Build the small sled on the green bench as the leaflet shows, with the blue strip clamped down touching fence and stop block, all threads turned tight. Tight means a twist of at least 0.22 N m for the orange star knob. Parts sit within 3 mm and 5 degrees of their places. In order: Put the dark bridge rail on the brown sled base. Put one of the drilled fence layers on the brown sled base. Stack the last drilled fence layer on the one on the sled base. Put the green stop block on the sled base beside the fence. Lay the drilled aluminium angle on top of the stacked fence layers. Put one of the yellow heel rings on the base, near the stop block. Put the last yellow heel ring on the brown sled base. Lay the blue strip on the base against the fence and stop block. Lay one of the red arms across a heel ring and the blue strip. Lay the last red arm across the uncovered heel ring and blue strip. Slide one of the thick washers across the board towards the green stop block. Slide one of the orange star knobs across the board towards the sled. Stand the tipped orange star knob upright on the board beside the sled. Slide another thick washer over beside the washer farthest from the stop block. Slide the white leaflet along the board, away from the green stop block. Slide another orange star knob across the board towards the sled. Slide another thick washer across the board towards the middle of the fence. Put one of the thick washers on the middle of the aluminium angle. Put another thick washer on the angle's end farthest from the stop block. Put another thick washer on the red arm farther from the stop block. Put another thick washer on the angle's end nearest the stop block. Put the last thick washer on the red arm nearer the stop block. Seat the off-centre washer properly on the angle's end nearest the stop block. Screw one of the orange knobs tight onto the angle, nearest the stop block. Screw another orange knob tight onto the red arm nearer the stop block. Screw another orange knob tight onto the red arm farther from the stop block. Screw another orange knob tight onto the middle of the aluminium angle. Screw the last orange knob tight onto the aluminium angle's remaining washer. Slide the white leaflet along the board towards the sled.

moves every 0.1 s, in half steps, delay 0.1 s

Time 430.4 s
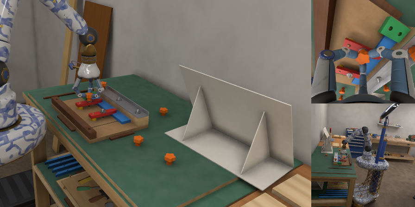C523 R439631556500600499589500545028t500479631i520510632m480511632e384516528

R500500500500614500500
R500500500500612500500
R500500500502612499500
R500500500499614498500e468528535
R500500500499614498500
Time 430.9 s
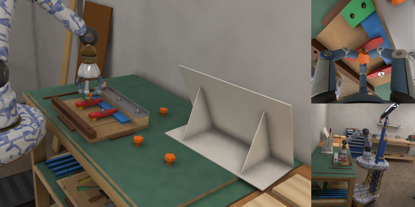C523 R439631556499600500583501445028t500479631i520510632m480511632e377521535

R500500500500614500500e467534538
R500500500500614500500
R500500500499612498500
R500500500499614498500
R500500500500606500500
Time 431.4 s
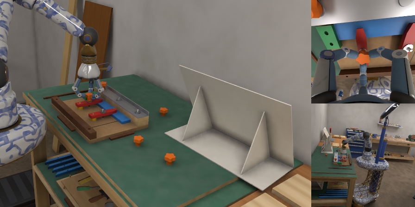C523 R439631556500600500493500400028t500479631i520511632m481511632e369530545

R500500500500566500500
R500498500500524500500
hold
Rt500505498i490497495m509494494
Rt500504498i492497496m507496495
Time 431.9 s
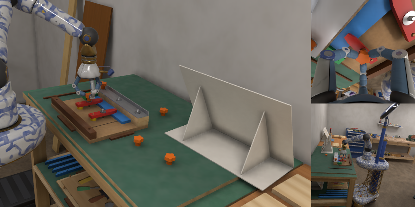C523 R439631556499600500445500417028t500479631i520510632m481511632e366534548

R502498499500494500500t500501500i497499499m503498499e497504503
R500500500500490500500t500499500i501500500m499500500e497502503
R500500500499490498500i501500500m499501500
R500500500500488500500t500498500i502500500m499501500
R500500500500486500500t500497500i502501500m498501500
